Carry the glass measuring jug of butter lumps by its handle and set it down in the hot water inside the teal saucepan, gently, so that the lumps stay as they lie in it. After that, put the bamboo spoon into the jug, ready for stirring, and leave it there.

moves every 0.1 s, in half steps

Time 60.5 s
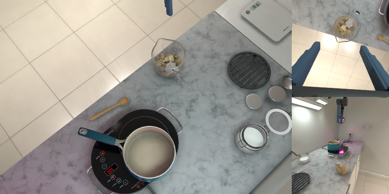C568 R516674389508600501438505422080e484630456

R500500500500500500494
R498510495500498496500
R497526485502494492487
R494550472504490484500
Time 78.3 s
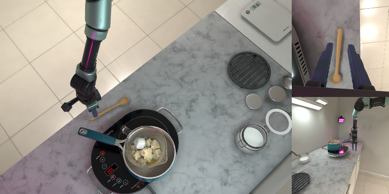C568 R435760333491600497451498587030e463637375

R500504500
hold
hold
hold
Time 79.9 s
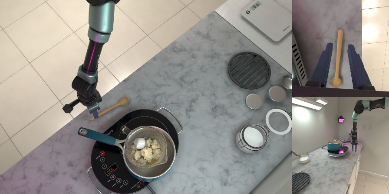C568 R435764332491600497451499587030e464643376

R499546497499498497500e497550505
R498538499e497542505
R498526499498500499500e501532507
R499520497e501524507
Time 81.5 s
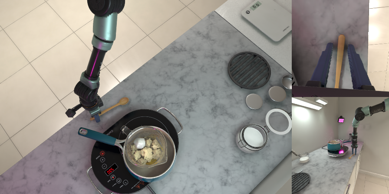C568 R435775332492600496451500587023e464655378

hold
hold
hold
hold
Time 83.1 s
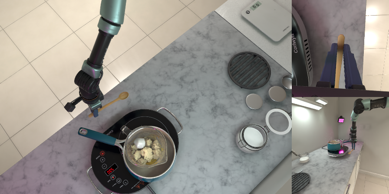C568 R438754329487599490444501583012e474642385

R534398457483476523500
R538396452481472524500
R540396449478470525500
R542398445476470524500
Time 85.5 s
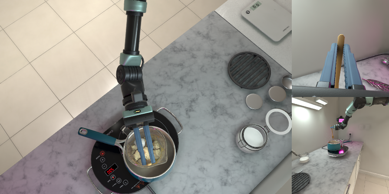C568 R492686271521510403402500479012e481637395

hold
hold
hold
R500518500500498500500
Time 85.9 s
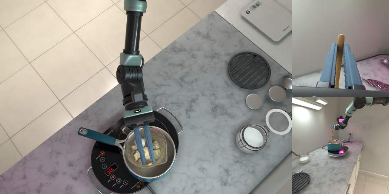C568 R492686271521510403402500479012e481637395

R502538501500494500500e501546503
R504552502500492500500
R507560504500492500500e492558498
R504562502500494500500e488562496
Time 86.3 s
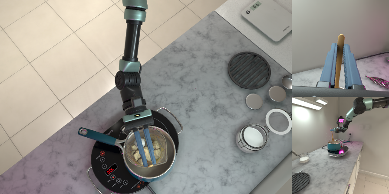C568 R493696271526510404403500474012e480647394

R503556504500494500500e488554498
R501542503
R499528502500498500500
R499522502
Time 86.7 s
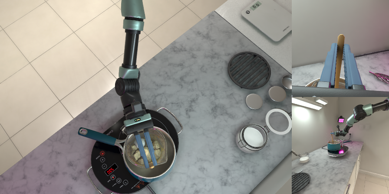C568 R493706272529510405404500471012e478656394

R499520502
R501518503
R501520503
R499520502
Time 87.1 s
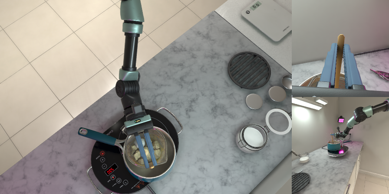C568 R493711272529510405404500471012e477660393

R499518502
R499514502502500501500
hold
hold
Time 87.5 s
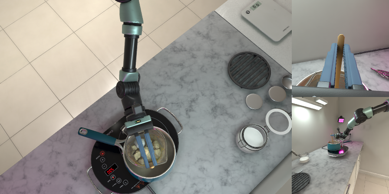C568 R493712272529510405404500470012e476661393

R497506501
hold
hold
hold
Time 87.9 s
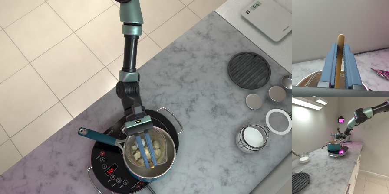C568 R493712272529510405404500470012e476661393

hold
hold
hold
R497504501502500501514
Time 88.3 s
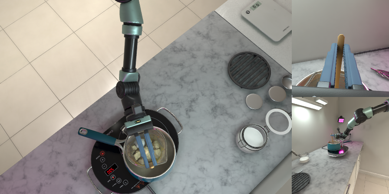C568 R493713272529510405404500471012e476661393

hold
hold
hold
R500500500500500500504
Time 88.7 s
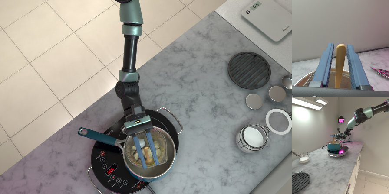C568 R493713272529511405404500470026e476661393

R497498510
R493496526500500500504
R489490542502500501500
R485486551504500502505
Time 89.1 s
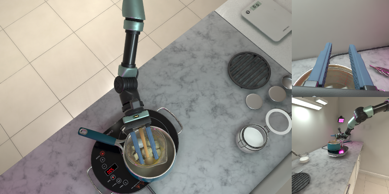C568 R491712278529511405404500470034e480659398

R481472553510500503500e535444536
R477454556521500507505e538406536
R477446560528500508500e530378534
R476442562531502510500
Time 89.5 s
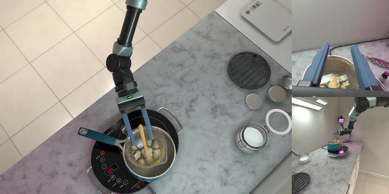C568 R487703291529526408405500470044e487641406

R479450552528502508500
R482468538520500506500
R492482520512500504500e496460512
R497492505
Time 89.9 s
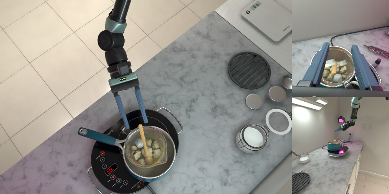C568 R483695300527541413404500471044e487622410

R500498500
hold
hold
hold
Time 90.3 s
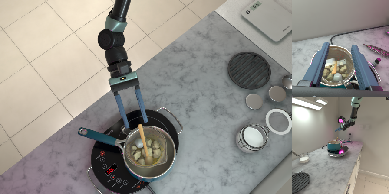C568 R483695300526541413404500471044e487622410

hold
hold
hold
hold
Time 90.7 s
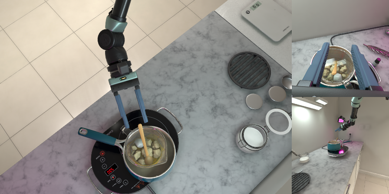C568 R483695300526541413404500471044e487622410

hold
hold
hold
hold
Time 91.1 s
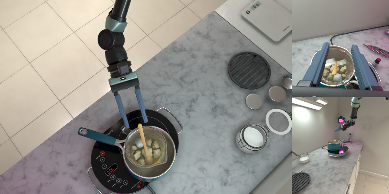C568 R483695300526541413404500471044e487622410

hold
hold
hold
hold
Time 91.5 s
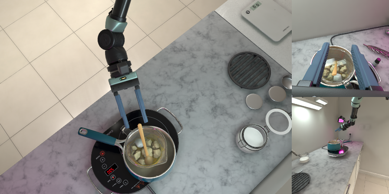C568 R483695300526541413404500471044e487622410

hold
hold
hold
hold
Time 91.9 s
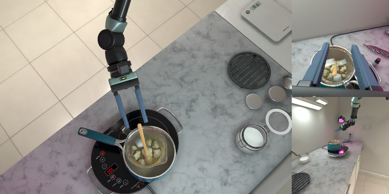C568 R483695300526541413404500471044e487622410

hold
hold
hold
hold
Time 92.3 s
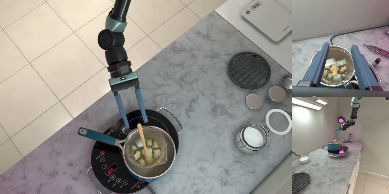C568 R483695300526541413404500471044e487622410

hold
hold
hold
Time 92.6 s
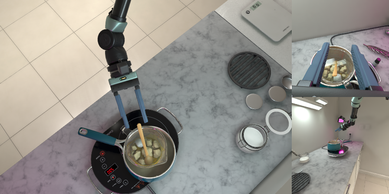C568 R483695300526541413404500471044e487622410

hold
hold
hold
hold
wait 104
done
